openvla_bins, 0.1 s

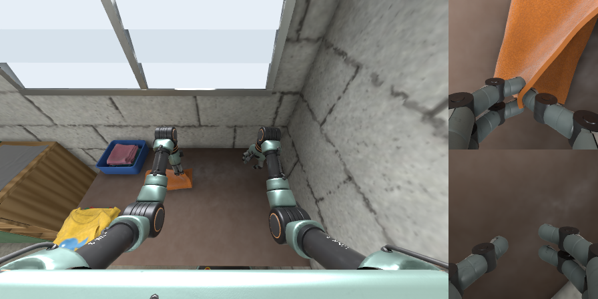R 138 74 786, -17 55 82, -69 -66 30, 29, tips 0 -24 146, 12 23 147, -12 23 147. L -230 111 774, 3 73 68, -30 -64 70, 0, tips 0 6 143, 12 -6 143, -12 -5 144. Base. Head 0 50. Camera 768, 0 -64 -77

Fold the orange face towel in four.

128 128 128 128 128 128 60 128 128 128 128 128 128 128 128 128 130 127 132 131 129 129 0 128 128 128 128 128 128 128 128 128 128 128 128 128 128
